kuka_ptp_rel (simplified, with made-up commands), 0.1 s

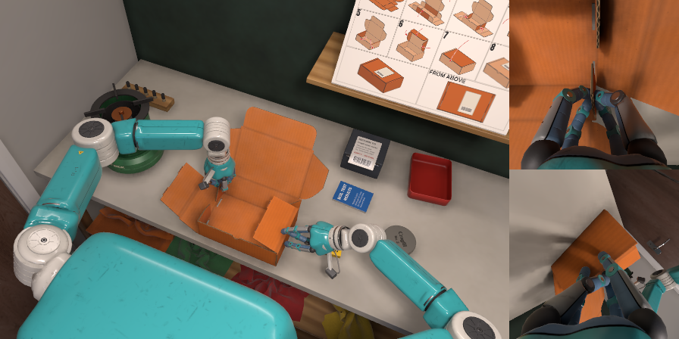R joints 51 63 -63 111 113 -41 -53, 407 -120 927, 0 80 -60, 1 60 80, 0, tips 0 21 111, 17 0 131, 0 28 132, -18 0 131. L joints 77 38 -70 89 83 -88 19, 487 129 929, 1 0 -100, -69 72 -1, 0, tips 0 5 122, 9 0 121, 0 -7 122, -7 0 123. Torso joints 455. Base. Camera -138 -227 1945, 56 23 -80, 39 -92 1

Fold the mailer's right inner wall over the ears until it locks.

L: PTP_REL {A1 -0.61, A2 1.24, A3 -0.60, A4 4.32, A5 -3.53, A6 1.32, A7 3.34}
L: SET_ring({ring_x -0.2, ring_y 0.0, ring_z 0.9})
